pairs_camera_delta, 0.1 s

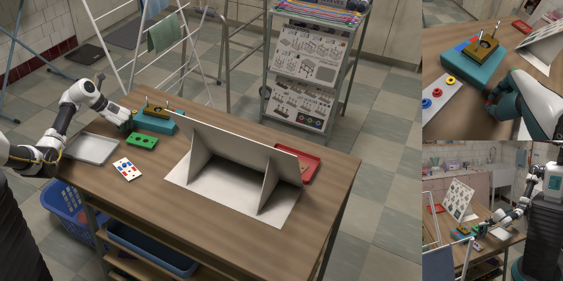R -324 -50 1556, 5 60 80, 97 15 -17, 0, tips 15 35 125, 16 57 126, 7 43 67, -9 41 60, -21 41 54. Base. Camera 993, -1 -76 -65

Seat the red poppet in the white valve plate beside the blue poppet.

position x=-14 y=+0 z=+1 thumb thumb_x=+0 thumb_y=+6 thumb_z=-1 index index_x=+1 index_y=-6 index_z=-2 middle middle_x=+0 middle_y=+0 middle_z=+0 ring ring_x=+0 ring_y=+0 ring_z=+0 little little_x=+0 little_y=+0 little_z=+0
